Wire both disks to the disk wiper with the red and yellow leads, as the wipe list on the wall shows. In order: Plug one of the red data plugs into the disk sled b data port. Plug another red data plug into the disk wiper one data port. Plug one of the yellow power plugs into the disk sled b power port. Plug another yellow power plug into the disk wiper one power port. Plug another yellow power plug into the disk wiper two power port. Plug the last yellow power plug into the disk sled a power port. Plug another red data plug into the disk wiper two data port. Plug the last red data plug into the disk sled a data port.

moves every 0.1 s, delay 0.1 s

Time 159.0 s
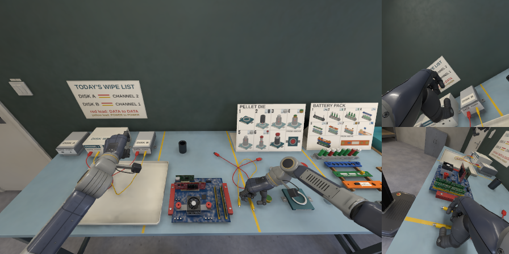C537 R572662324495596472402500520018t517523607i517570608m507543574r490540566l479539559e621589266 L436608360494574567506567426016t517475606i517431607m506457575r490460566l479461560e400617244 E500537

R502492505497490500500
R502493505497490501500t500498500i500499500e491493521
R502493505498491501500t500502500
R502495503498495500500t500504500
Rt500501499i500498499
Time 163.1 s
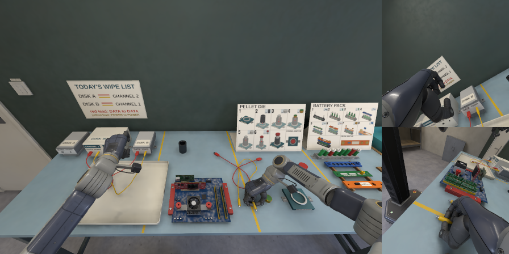C537 R575670323501594466400500498000t518535605i519556607m507543572r490540564l479539558e614591277 L436608360494574567506567426016t517475606i517431607m506457575r490460566l479461560e400617244 E500537

Rm500500497r500500497
Rm500500497r500500497l500500498
Rm500500497r500500497l500500498
Rt501510495i502490495m500500497l500500498e498505499
Rt501512495i502489494m500500497r500501497l500501498e496513495
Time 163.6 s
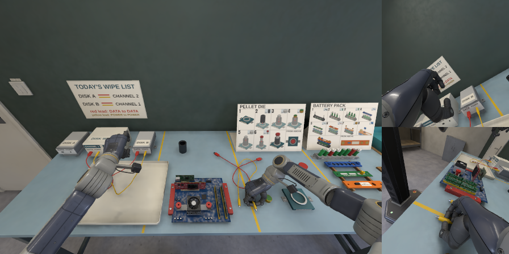C537 R575670323501594466400500498000t518535605i519556607m507543567r490540560l479539554e614591277 L436608360494574567506567426016t517475606i517431607m506457575r490460566l479461560e400617244 E500537

Rt501512494i502488494m500500497e493519493
Rm500501498l500501499e492521493
Rr499501499l500501499e491521493
Rt502512494m500501499e489521494
Re487520495
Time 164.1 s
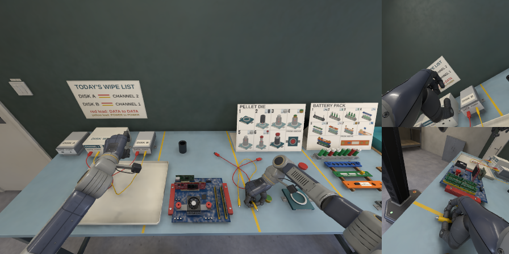C537 R575670323501594466400500498000t517535606i522555607m507544563r490541557l478541552e610602272 L436608360494574567506567426016t517475606i517431607m506457575r490460566l479461560e400617245 E500537

R500496499r500502499l500501499e489516496
R500476500499501500500
R500455502497504500500t502511494i499490494
R499447506494509501500t502507497i498494497
R498449510492513502500t502508496i498492496
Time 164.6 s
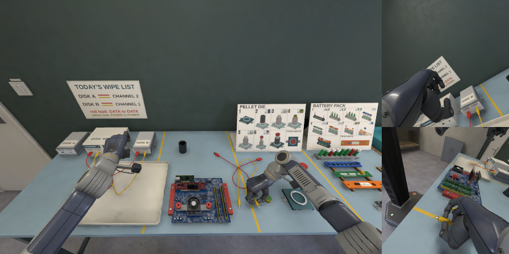C537 R575657324499593463400500503000t517535606i522555608m507545563r490543556l478542551e610603271 L436608360494574567506567426016t517475606i517431607m506457575r490460566l479461560e400617244 E500537

R499453513491514503500t503510495i500491495e505483512
R499456513490515503500t502511494i502490494e505483512
R499457513490516503500t502513493i502489493e503485510
R499458512490516503500i501488492e502487509
R499459511490515504500t502514493i502487492e502487508
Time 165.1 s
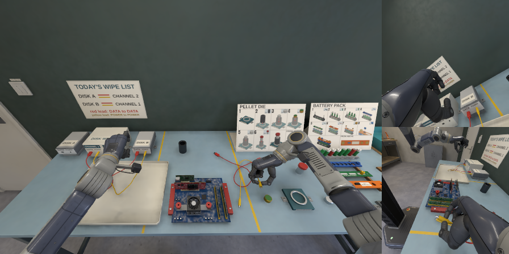C537 R574634330484586451404498528000t519535606i520555608m507545563r490543556l478542551e612596275 L436608360494574567506567426016t517475606i517431607m506457575r490460566l479461560e400617244 E500537

R498460510491515506500t501510495i499490494e503488506
R499460510491515506500t501506497i500494497
R499461509491515507500
R498462509492514508500
R499462508492514508500t501508496i501493496
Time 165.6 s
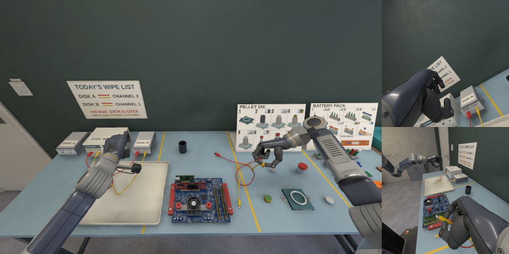C537 R573611336460573445417496555000t519535606i519555608m507545563r490543556l478542551e613591277 L436608360494574567506567426016t517475606i517431607m506457575r490460566l479461560e400617244 E500537

R499463507492514509500t501510495i502491495e504495498
R499464507492514509500t501508496i501493496e505494497
R499464507492514509500t501507497i501494497e504496496
R498463506492514510500e504498495
R498464506492514510500
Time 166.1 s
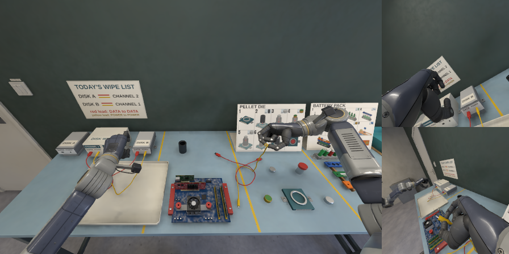C537 R571590342435556449435494576000t519535606i519555608m507545563r490543556l478542551e616588276 L436608360494574567506567426016t517475606i517431607m506457575r490460566l479461560e400617244 E500537

R498464506493514510500
R497463506493514510500
R498462505493514510500t501509496i502492495
R498461505494514511500t501507497i502493496
R498460506495514511500i501494496
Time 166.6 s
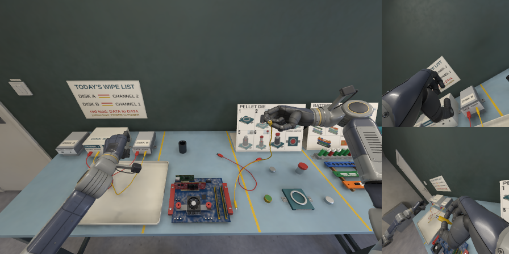C537 R569569346414535463459495591000t519535606i519555608m507545563r490543556l478542551e618588272 L436608360494574567506567426016t517475606i517431607m506457575r490460566l479461560e400617244 E500537

R498459506495515511500
R498458505495514511500
R498460504497513510500i501494497e505494495
R498463504498512509500e505493495
R498466504499510508500e504493497
